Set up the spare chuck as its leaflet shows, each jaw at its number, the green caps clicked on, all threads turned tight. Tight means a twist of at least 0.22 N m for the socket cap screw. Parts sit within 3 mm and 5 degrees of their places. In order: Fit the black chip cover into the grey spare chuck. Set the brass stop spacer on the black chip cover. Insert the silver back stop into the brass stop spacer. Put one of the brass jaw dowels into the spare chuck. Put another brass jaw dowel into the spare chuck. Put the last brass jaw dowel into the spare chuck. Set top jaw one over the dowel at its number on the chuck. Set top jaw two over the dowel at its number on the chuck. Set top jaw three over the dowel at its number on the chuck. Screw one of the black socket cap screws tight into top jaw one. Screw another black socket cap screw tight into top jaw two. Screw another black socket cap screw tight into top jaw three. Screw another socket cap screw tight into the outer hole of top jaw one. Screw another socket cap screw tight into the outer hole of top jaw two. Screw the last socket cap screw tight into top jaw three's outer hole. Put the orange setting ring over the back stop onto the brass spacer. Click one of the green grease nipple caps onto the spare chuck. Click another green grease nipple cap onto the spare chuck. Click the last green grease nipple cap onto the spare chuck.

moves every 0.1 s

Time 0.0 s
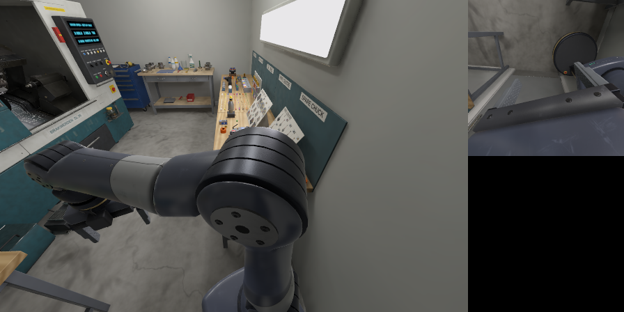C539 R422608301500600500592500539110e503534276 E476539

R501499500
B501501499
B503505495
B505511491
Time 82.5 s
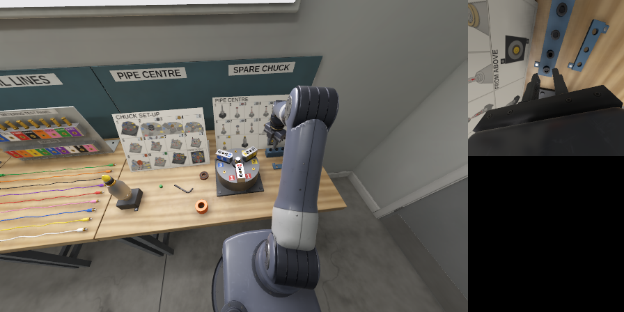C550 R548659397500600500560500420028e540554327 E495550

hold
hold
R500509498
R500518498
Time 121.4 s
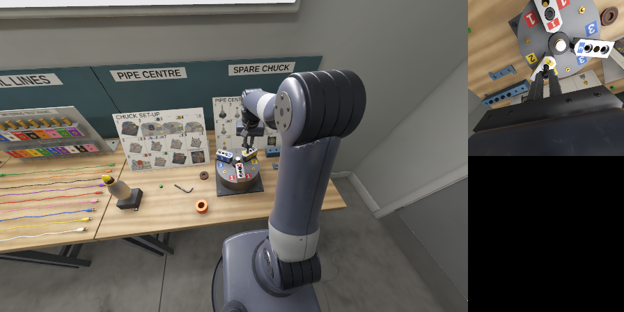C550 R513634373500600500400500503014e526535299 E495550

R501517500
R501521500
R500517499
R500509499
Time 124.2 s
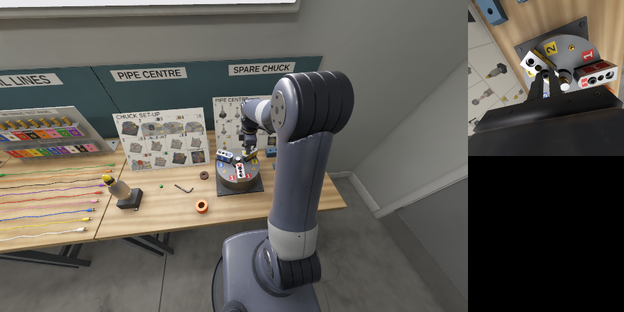C550 R513642373500600500494500400014e526537303 E495550

R502500501501562499500
R502500501500560499500
R502500500500560500500
R502500500500556500500
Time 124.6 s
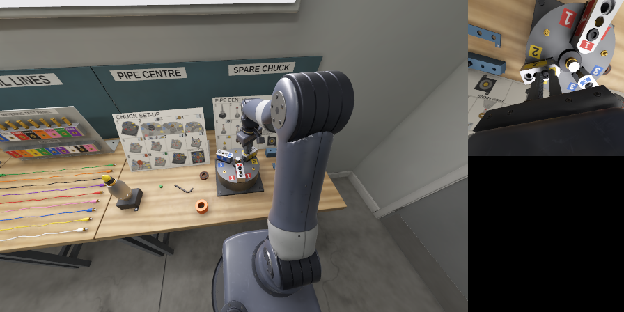C550 R513642373499600500418500442014e526537303 E495550

R502500500500535499500
hold
R501500499500502500500
hold
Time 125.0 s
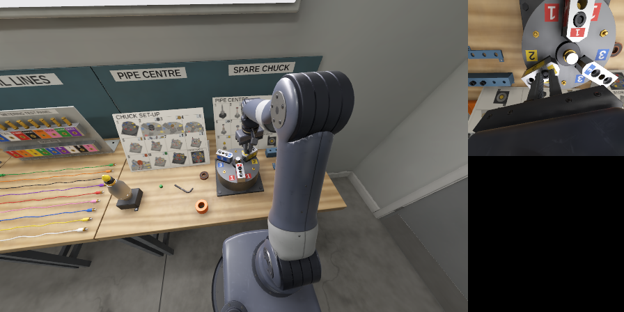C550 R513642373500600500408500461014e526537303 E495550

hold
R501500499500500500510
hold
hold
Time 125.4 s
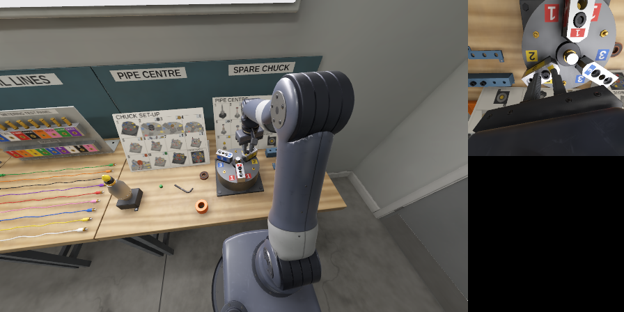C550 R513642373500600500408500461024e525537303 E495550

hold
R501499500500496500500
R501499500500476500500
R500499499500454500500
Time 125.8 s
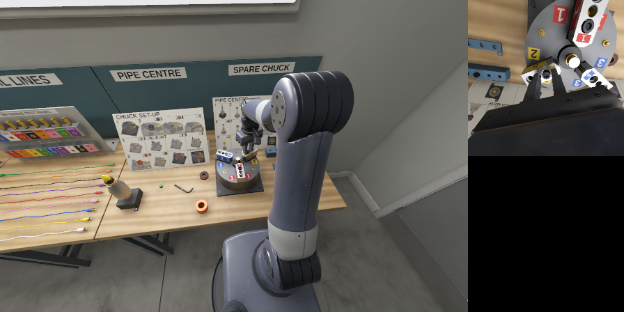C550 R513642373500600500420500440024e525537303 E495550

R500499499500443500500
R501499499500441501500
R501500499500441501500
R501500499500441501500
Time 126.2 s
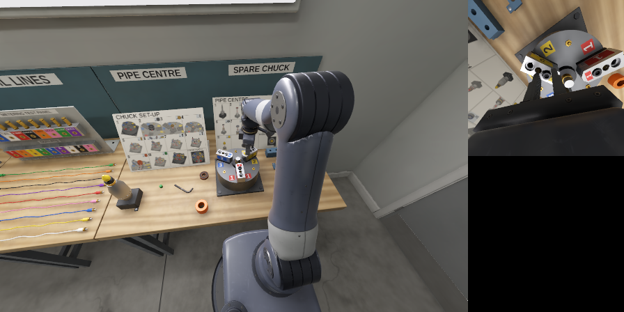C550 R513642373500600500495500400024e525537303 E495550

R500499500500443500500
R500499500500442500500
R500500499500442501500
R501500499500441501500
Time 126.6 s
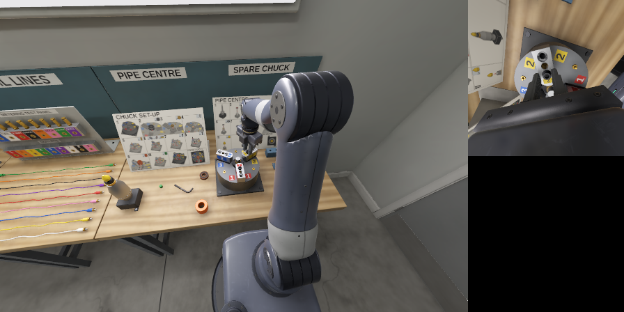C550 R513642373500600500573500432024e525537303 E495550

R501499499500441500500
R501499499500442500500
R500499499500442501500
R500500500500443501500
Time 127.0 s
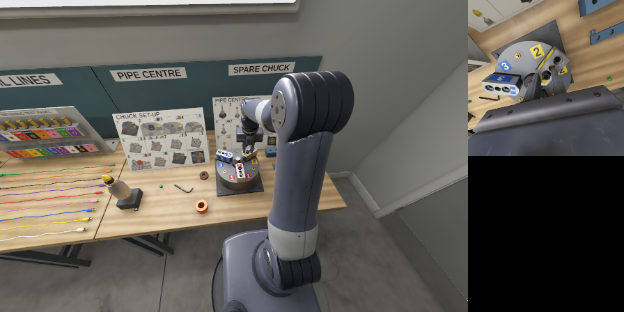C550 R513642373500600500599500511024e525537303 E495550

R501500500500442500500
R501499499500441500500
R500499499500442501500
R500499499500442501500
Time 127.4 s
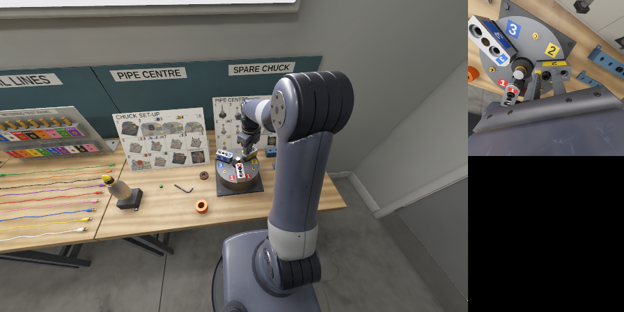C550 R513642373500600500555500584024e525537303 E495550

R501500499500442500500
R501500499501442500500
R501499500500442500500
R501499500500441500500
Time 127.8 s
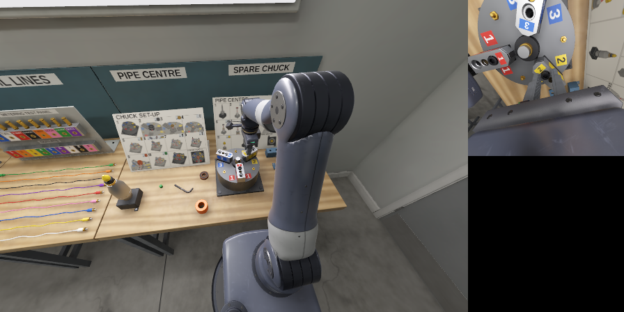C550 R513642373500600500471500596024e525537303 E495550

R500500499500441501500
R500500499500446501476
R501499500500467500500
hold
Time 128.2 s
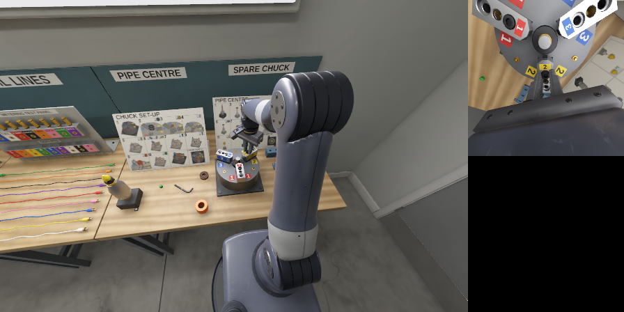C550 R513642373500600499420501560014e525537303 E495550

hold
hold
hold
R500499500501504500500
R500499500501524500500
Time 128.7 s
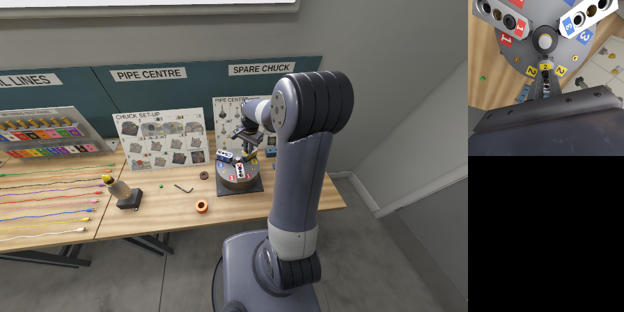C550 R513642373501600500421501562014e525537303 E495550

R500499500500546500500
R500499500500557500500
R499499500501559500500
R499499500501560500500
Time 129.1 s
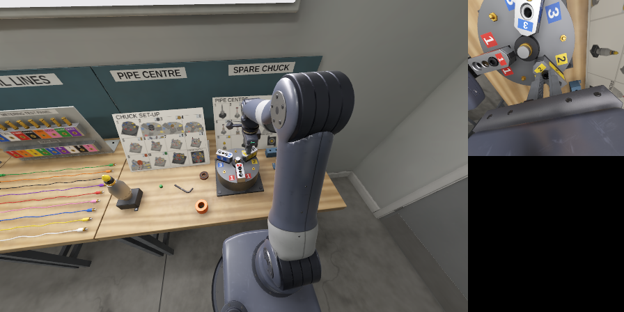C550 R513642373500600500496500600014e525537303 E495550

R499499501500559500500
R499499501500559500500
R499499501501559500500
R499499501501558500500
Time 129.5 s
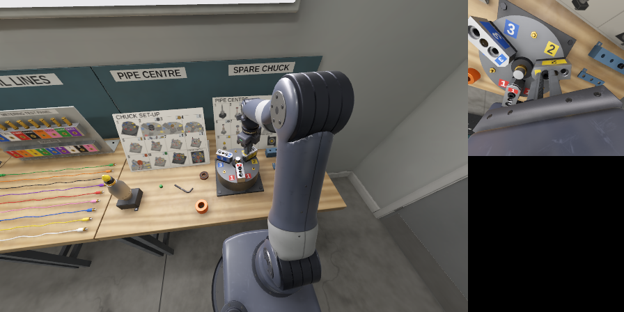C550 R513642372500600499574500568014e525537303 E495550

R500499501501559500500
R500499502501560500500
R500499502501559500500
R500499502501559500500
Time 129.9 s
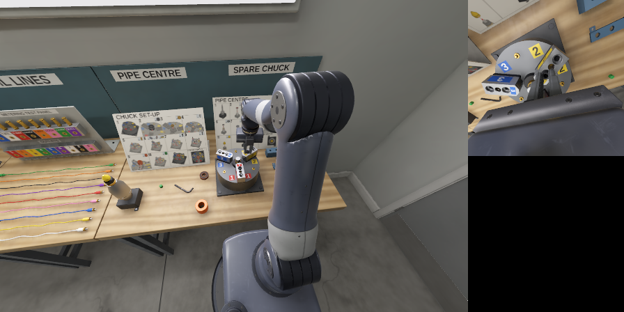C550 R513642372500600499599500487014e525537303 E495550

R500499502501560499500
R500499502501560499500
R501499502501558500500
R501499502501558500500
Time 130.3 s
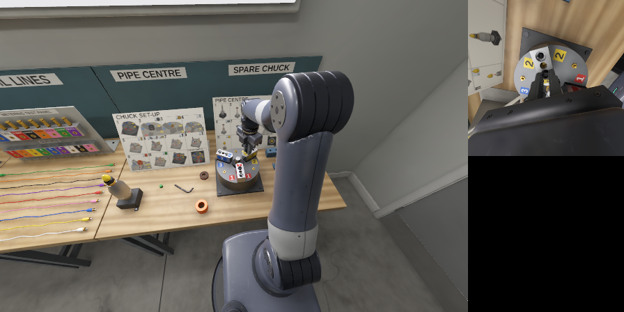C550 R513642373500600499553500415014e525537303 E495550

R501499501501560500500
R501499501501559499500
R501499501500559499500
R501499501500559500500
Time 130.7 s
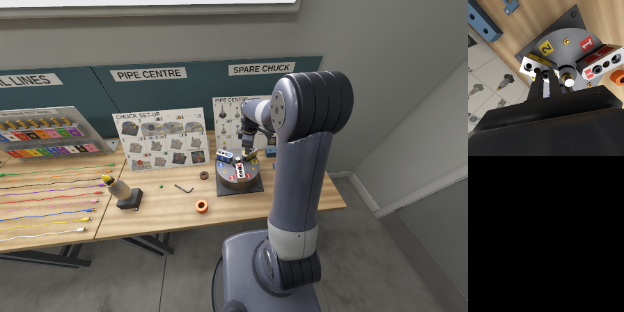C550 R513642373500600499479499402014e525537303 E495550

R501499501501558500500
R501499500501559499500
R501499500500555499500
R501499500500534500500
